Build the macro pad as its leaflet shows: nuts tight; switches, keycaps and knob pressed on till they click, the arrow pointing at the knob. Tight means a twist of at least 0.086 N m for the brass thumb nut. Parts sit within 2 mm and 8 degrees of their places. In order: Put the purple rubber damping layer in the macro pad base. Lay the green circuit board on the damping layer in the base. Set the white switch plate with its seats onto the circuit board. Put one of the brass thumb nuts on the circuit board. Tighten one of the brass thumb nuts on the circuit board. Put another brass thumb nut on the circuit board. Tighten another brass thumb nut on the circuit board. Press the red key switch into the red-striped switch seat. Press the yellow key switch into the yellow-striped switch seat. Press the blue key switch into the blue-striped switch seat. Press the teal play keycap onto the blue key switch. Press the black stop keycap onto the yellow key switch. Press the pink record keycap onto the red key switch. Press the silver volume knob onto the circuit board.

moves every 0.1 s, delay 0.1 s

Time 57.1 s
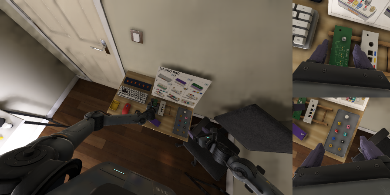C569 R587683258490581558598500517094e626586161 L519722318521577560595498469066e427643270

L500501500
L500500500500500500460
L500500500500500500460
L500500500500500500460
L500500500500500500460
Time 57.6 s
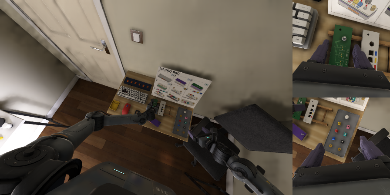C569 R587683258490581558598500517094e626586161 L519723318521577560595498469056e427643270

L500500500500500500460
L500500500500500500490
L500500500500500500490
L500500500500500500490
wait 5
L500486500500503500500
L500474500500509500500
L499476499500520500500
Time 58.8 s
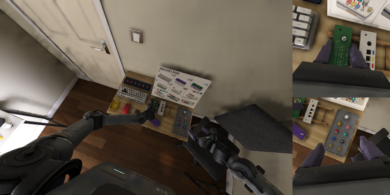C569 R587683258490581558598500517094e626586161 L519719317523577559594498466049e426643271

L499483496500530500500
L499489492500534500500
L500493490500535500500
L500496489499535500500
L499497488499535500500
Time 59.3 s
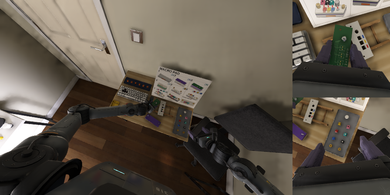C569 R587683258490581558598500517094e626586161 L519711314551577538560499420049e409635277

L499498488499536500500
L499500489500536500500
L498501489500535500500
L498501488500535501500
L499501487500535501500
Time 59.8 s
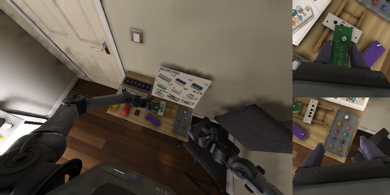C569 R587683258490581558598500517094e626586161 L518711307563577498497500400049e408625288

L500502487499535500500
L499506487499532500500
L499509489500526500500
L499507493500515500500
L500503498500506501500
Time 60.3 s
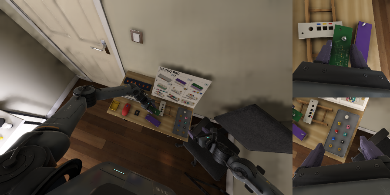C569 R587683258490581558598499517094e626586161 L517714301553577465444500417049e423619297

hold
L500500500500500500500
L500500500
hold
L500499498
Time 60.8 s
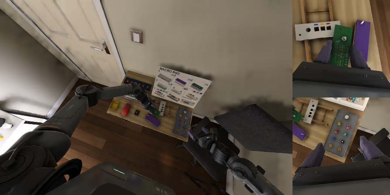C569 R587683258490581558598500517094e626586161 L517714301551578463442500418049e425618298

L501498486
L501498472
L500499460
L501500456e484512487
L501506467
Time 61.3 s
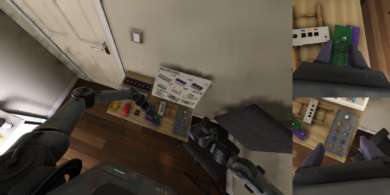C569 R587683258490581558598500517094e626586161 L517713287551578464442500418049e420620296

L501511481
L500509492
L500504497
L499502498
L500501499
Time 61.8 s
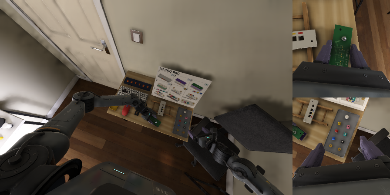C569 R587683258490581558598500517094e626586161 L517717279551578463442500418049e418625292

L500500500
hold
hold
L500502500500500501500
L500504500
L500505500
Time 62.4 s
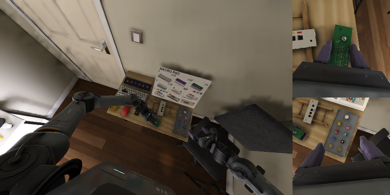C569 R587683258490581558598500517094e626586161 L517718279551578463442499418049e419625292

L500505500
L500505500
L500505500
hold
hold
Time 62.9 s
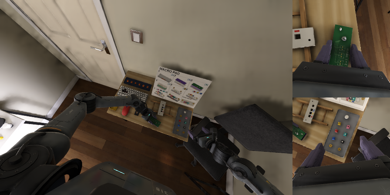C569 R587683258490581558598500517094e626586161 L517720279551578463442499418049e420626291

hold
L500500500500500500511
hold
hold
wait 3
L500492501500498500500
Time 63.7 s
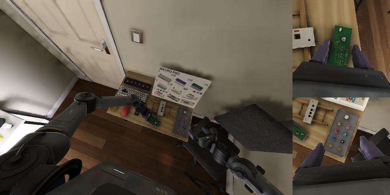C569 R587683258490581558598500517094e626586161 L517720279551578463442499418060e420626291

L500477501500494500500
L503472505501485500506
L508479511500474500500
L511488514500467499500
L512494516500465499500
